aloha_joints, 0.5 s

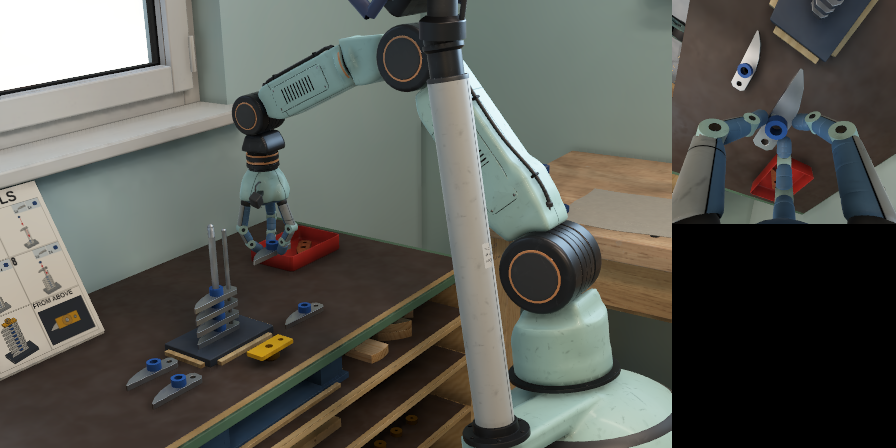R joints -15 22 83 -4 64 1, 506 132 134, 0 -1 -100, 96 27 0, 29, tips 0 -29 147, 17 9 146, -17 10 145. Torso joints 161. Base. Camera -809 1021 707, 74 -59 -32, -63 -77 -4
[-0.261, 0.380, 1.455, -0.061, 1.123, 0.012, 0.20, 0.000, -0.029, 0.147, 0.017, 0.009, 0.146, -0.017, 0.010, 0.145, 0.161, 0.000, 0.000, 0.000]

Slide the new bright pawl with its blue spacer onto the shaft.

[-0.423, 0.316, 1.283, -0.078, 1.371, 0.145, 0.10, 0.000, -0.018, 0.143, 0.013, 0.001, 0.142, -0.017, 0.005, 0.144, 0.161, 0.000, 0.000, 0.000]
